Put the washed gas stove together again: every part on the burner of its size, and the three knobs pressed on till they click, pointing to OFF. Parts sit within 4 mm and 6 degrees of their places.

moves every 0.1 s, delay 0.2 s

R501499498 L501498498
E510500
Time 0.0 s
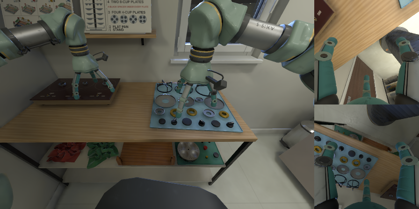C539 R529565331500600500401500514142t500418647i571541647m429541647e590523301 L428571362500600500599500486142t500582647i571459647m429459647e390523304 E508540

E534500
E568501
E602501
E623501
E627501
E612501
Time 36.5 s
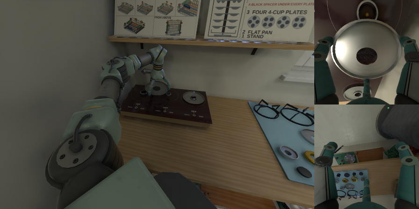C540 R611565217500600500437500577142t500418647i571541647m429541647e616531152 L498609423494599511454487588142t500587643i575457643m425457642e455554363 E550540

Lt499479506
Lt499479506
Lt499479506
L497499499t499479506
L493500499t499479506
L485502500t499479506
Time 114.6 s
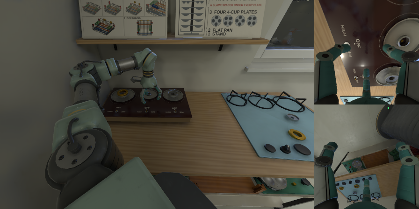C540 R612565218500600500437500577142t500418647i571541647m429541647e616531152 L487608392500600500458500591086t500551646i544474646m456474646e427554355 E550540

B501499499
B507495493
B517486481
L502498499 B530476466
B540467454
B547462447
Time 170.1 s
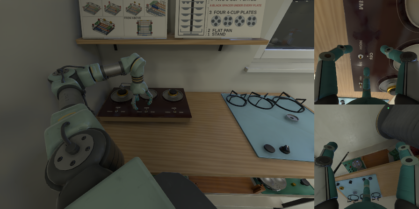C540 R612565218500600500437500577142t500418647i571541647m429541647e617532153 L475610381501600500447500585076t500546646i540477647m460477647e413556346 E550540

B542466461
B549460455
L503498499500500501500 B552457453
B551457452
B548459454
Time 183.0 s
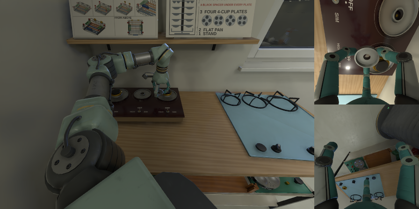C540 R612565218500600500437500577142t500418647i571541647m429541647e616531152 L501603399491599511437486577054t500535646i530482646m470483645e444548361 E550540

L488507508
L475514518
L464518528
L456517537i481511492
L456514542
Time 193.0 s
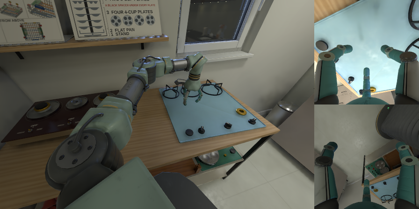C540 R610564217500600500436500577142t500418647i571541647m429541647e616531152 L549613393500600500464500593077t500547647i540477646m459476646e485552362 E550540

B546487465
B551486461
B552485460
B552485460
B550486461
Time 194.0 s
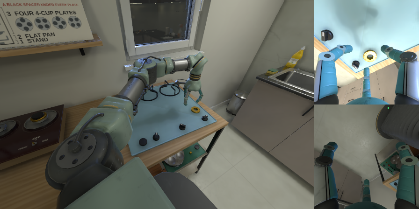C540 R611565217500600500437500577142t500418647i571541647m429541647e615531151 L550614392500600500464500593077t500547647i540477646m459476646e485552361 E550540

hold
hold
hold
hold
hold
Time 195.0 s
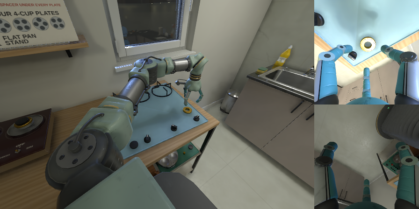C540 R611565217500600500437500577142t500418647i571541647m429541647e616531152 L550614393500600500464500593077t500547647i540477646m459476646e486552362 E550540

hold
hold
L499504500
L499510500
L499520502
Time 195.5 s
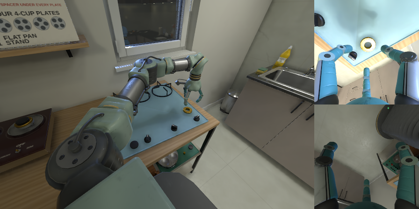C540 R611565217500600500437500577142t500418647i571541647m429541647e616531152 L550613393500600500464500593077t500547647i540477646m459476646e486552362 E550540

L500527502
L500528503
L500525502
L500516502
L499509500
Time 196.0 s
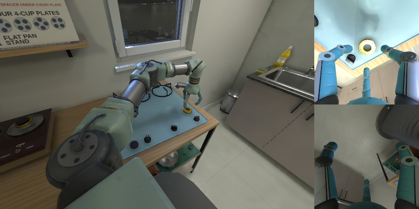C540 R611565217500600500437500577142t500418647i571541647m429541647e616531152 L550620393500600500464500593077t500547647i540477646m459476646e487556362 E550540

L499503500
hold
hold
hold
hold
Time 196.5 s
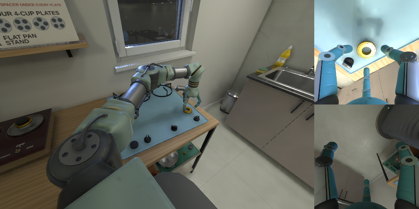C540 R611565217500600500437500577142t500418647i571541647m429541647e616531152 L551625394500600500464500593077t500547647i540477646m459476646e488559362 E550540

L499503499
L499507499
L499515499
L500521499
L500523498
L500522498t500496500i496502500m504502500
L499517499t500495500
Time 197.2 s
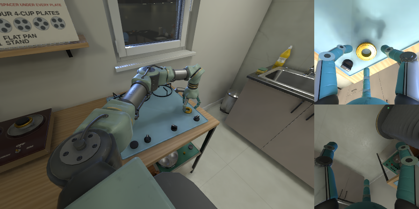C540 R611565217500600500437500577142t500418647i571541647m429541647e616531152 L551629394500600500464500593077t500547647i540477646m459476646e488561361 E550540

L499511499i496502500m504503500
Lt500496499i495503499m505503499
Lt500499500i499501500m501501500
hold
Lt500497501i497502501m503501501
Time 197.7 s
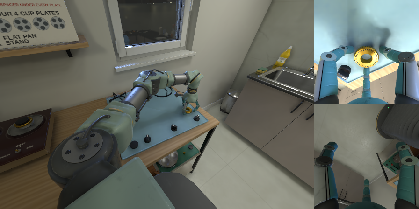C540 R611565217500600500437500577142t500418647i571541647m429541647e616531152 L551636394500600500464500593068t500542646i536479646m464479646e489565361 E550540

Lt500495500m504502500
Lt500495500i496502500
Lt500495500i495502500m504503500
Lt500498500i495503500m500501500
Li498501500m501501500
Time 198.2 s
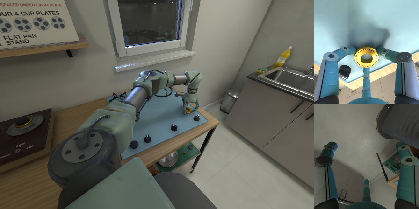C540 R611565217500600500437500577142t500418647i571541647m429541647e616531152 L551636394500600500464500593059t500537647i533481647m467481647e489565361 E550540

Lt500493498i491505498m509505498
Lt500486496i483510494m518510494
Lt500482494i478513491m522513491
Lm521512492
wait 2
L498495499i479511492
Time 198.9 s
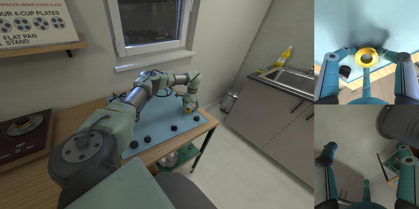C540 R611565217500600500437500577142t500418647i571541647m429541647e616531152 L551636394500600500464500593055t500535646i531483646m469482646e489565361 E550540

L496491500500499500500
L487484502501498500500
L474479504502493500500
L454479507505481502500
L437483510508467503500
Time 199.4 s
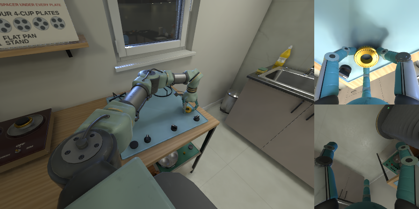C540 R611565217500600500437500577142t500418647i571541647m429541647e616531152 L549633394500600500463500593055t500535646i531482646m469481646e488564361 E550540

L431489511510460504500
L435493510510461503500
L452496507508472502500
L469498504
L484499502
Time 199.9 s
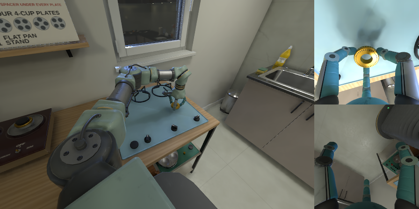C540 R611565217500600500437500577142t500418647i571541647m429541647e616531152 L528629399494599510430489570055t500535646i531482646m469481646e469560364 E550540

hold
L497498499
Lm519513493
hold
hold
B499500501
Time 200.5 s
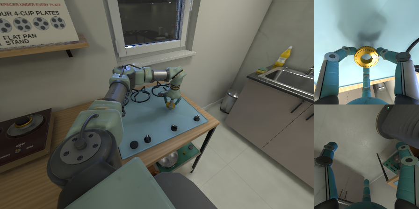C540 R611565217500600500437500577142t500418647i571541647m429541647e616531152 L522629399492599512424487563055t500535646i531482646m469482646e462560364 E550540

B492502505
B479504512
B463507521
B450509530
B440511535
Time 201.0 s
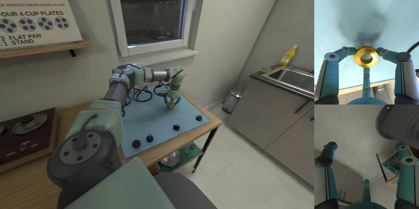C540 R611565217499600499437500577142t500418647i571541647m429541647e614531150 L521629399492599511424486563055t500535646i531482646m469482646e462560363 E550540

B436511537
B438511536
B445510533
B456508527
B469505519
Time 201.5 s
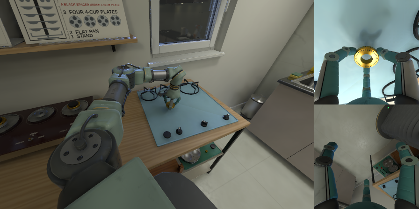C540 R612564217500600500437500577142t500418647i571541647m429541647e620531152 L522628400493599512424487563055t500535646i531482646m469482646e468560366 E551540

B485503510
B490504506
B484509510
B469516520
B456523529
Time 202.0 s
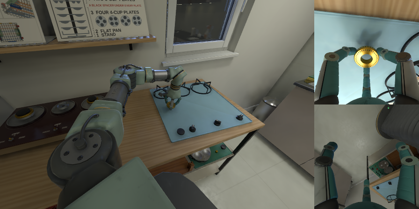C540 R612565218499600500437500577142t500418647i571541647m429541647e617531153 L522629400492599512424487563055t500535646i531482646m469482646e464560364 E550540

Li480513492m520512492 B446527534
B441529536
B443528535
B450525532
B460519526
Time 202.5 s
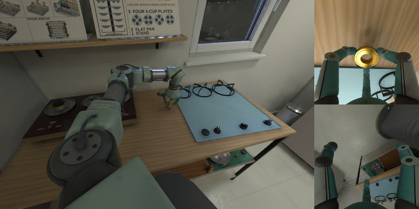C540 R611564217501600500436500577142t500418647i571541647m429541647e620531150 L521628399493599512423487563055t500535646i531483646m469482646e467560364 E550540

B473513518
B487506509
hold
hold
hold
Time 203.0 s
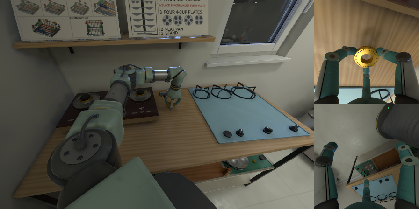C540 R613565218500600500437500577142t500418647i571541647m429541647e618531152 L523629400493599512424487563055t500535646i531483646m469482646e465560364 E551540

hold
hold
hold
hold
hold
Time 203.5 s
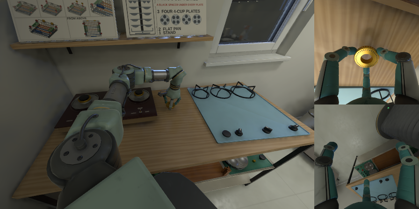C540 R611565217500600500437500577142t500418647i571541647m429541647e616531152 L522629399493599512424487563055t500535646i531483646m469482646e462560364 E550540

Li479511492m519513493
hold
hold
hold
hold
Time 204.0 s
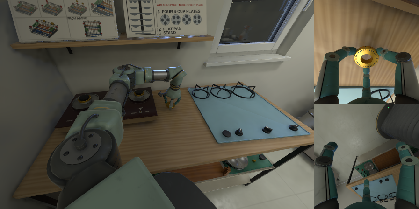C540 R611565217500600500437500577142t500418647i571541647m429541647e616531152 L522629399492599512424487563055t500535646i531482646m469482646e462560364 E550540

L494491499
L487482500
L473466500
L460454500
L445448497
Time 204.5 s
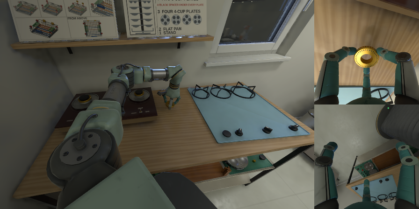C540 R611565217500600500437500577142t500418647i571541647m429541647e616531152 L520626400492599512424487563055t500535646i531482646m469482646e461559364 E550540

L433451493
L423459489
L417469486
L413477484
L411485484
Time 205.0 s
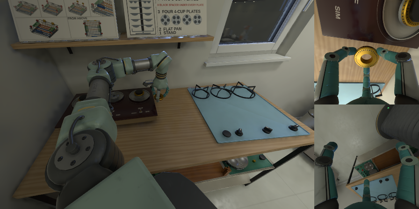C540 R611565217500600500437500577142t500418647i571541647m429541647e616531152 L498609398493599512424487563055t500535646i531482646m469482646e442552360 E550540

L410492487
L410498492
L412503502
L415506513
L425508527
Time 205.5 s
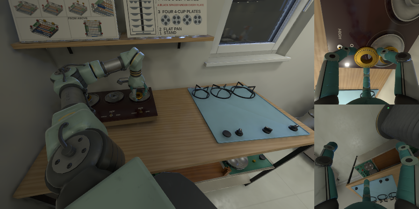C540 R612565218500600500437500577142t500418647i571541647m429541647e617531152 L465605394493599512424487563055t500535646i531482646m469482646e415555347 E550540

L437509539
L453508545500500501500
L467506545
L479502538
L488500530
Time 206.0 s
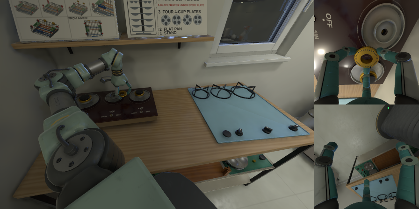C540 R612565218500600500437500577142t500418647i571541647m429541647e617531152 L440609406493599511424488563055t500535646i531482646m469482646e406557340 E550540

L493498519
L496498511
hold
hold
hold
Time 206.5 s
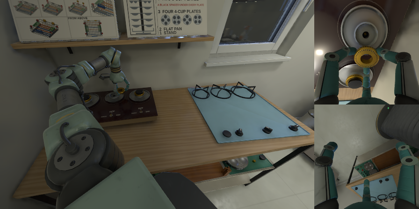C540 R612565217500600500437500577142t500418647i571541647m429541647e617531152 L436610416492599511424487563055t500535646i531482646m469482646e412556345 E550540

hold
hold
hold
Lt500484495i480513492m520512492
hold
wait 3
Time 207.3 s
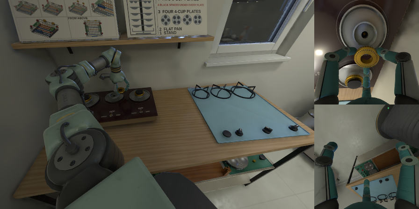C540 R612565218500600500437500577142t500418647i571541647m429541647e617531152 L436610417492599511424487563055t500535646i531483646m469482646e412556345 E550540

L501497498
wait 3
L497498497
L492498496499500500500
L483498493497500500500
L476498491496500500500
L472500489496499500500
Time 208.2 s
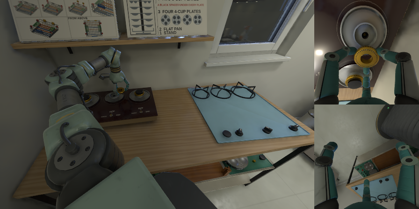C540 R612565218500600500437500577142t500418647i571541647m429541647e617531152 L435610416492599511424487563055t500535646i531483646m469482646e412556345 E550540

Re501501501 L472502490497500500500e492505493
L478503491i479511492m519513493
L484503494499500500500
L492503496
L496503497
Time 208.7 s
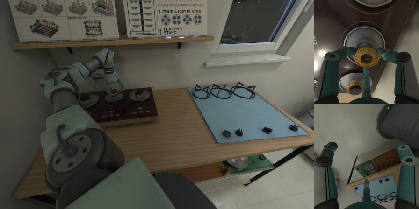C540 R612565218500600500437500577142t500418647i571541647m429541647e617531152 L425611413492599507424490564055t500535646i531483646m469482646e409557342 E550540

L499504498
L500504498
L501503497
L502502497
L503501496
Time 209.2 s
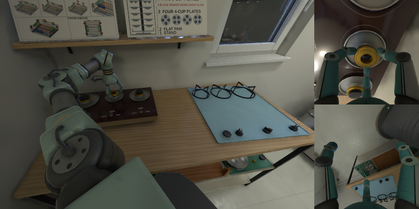C540 R612565218500600500437500577142t500418647i571541647m429541647e617531152 L424613413492600506423490564055t500535646i531482646m469482646e408558341 E550540

L503501496
L502500497498500498500
L500500499497500496500
L498500500496500494500
L497500501495500494500
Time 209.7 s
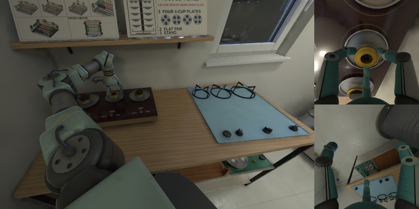C540 R612565218500600500437500577142t500418647i571541647m429541647e617531152 L425614412493600506423491564055t500535646i531482646m469482646e407558341 E550540

hold
L499499500
hold
hold
hold
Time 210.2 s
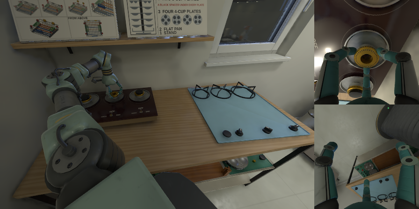C540 R612565218500600500437500577142t500418647i571541647m429541647e617531152 L424615412499600501423499564055t500535646i531482646m469482646e410557343 E550540

Lt500488497i485509495m515509495
Lt500496499i495503499m505503499
Lt500501500i501500500m499500500
Lt500502500i502499500m498499500
Lt500503500i502498500m497499500
Li502498500m498499500
hold
Lt500501500
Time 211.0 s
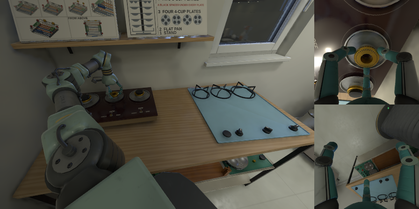C540 R612565218500600500437500577142t500418647i571541647m429541647e617531152 L424615412499600501423499564061t500538647i533481646m466481646e410557343 E550540

Lt500504500i504498500m497498500
L499495498t500505500i504498500m496498500
L500490498i504498500
L503484496
L508480493m499499500
L516482488500501500500
L523486484t500496500i496502500m504502500
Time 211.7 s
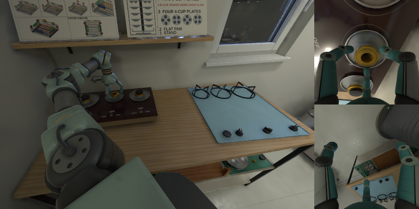C540 R612565218500600500437500577142t500418647i571541647m429541647e617531152 L424613412499600501423499564071t500544647i538478646m462479646e410557343 E550540

L529492481500503500500t500495500
L533495480500504500500t500495500
L534497480500506499500t500499500i499501500m501500500
L535498481500507499500t500495499i493504499m507504499
L536499481499508499500t500498500i498501500m502501500
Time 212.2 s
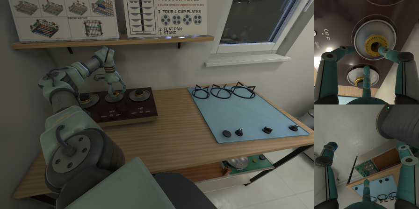C540 R612565218500600500437500577142t500418647i571541647m429541647e617531152 L433609407498600501425498566064t500540647i535480647m465480646e408557342 E550540

L538499481499510500500t500494499i493504499m507504499
L546499479499511500500t500501501i501499501m499499501
L555497476500512500500
L567494472500512500500
L576492469500513500500t500501500
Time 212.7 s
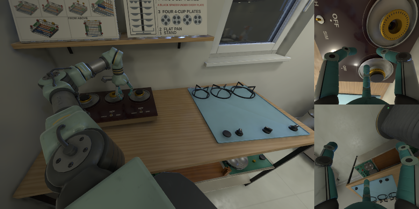C540 R612565218500600500437500577142t500418647i571541647m429541647e617531152 L446609401499600500432499573053t500535646i530483646m470483646e408557342 E550540

L582493466500513500500i501500500
L585497465499514499500
Re500499501 L586501466499515499500e547489528
L587505466499515499500e553488529
L587507467500515499500
